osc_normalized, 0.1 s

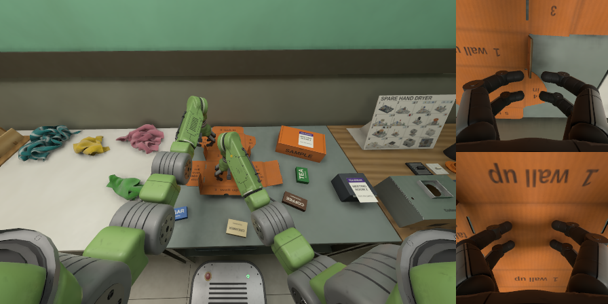R 525 -5 11, 1 0 -100, -1 100 0, 61, tips 18 -38 140, 18 39 140, -18 39 140, -18 -39 140. L 700 131 67, 8 0 -100, -1 100 0, 24, tips 18 20 130, 18 -20 131, -18 -20 131, -18 20 131. Base. Head 0 50. Camera 109 0 696, 65 0 -76, 0 -100 0

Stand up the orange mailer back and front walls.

[0.000, 0.000, 0.000, 0.000, 0.000, 0.000, -0.05, 0.000, 0.000, 0.000, 0.000, 0.007, 0.005, 0.000, 0.000, 0.000, 0.000, 0.000, 0.000, 0.002, 0.000, -0.046, 0.000, 0.000, 0.000, 0.62, 0.000, 0.000, 0.000, 0.000, 0.000, 0.000, 0.000, 0.000, 0.000, 0.000, 0.000, 0.000, 0.000, 0.000, 0.000, 0.000, 0.000]
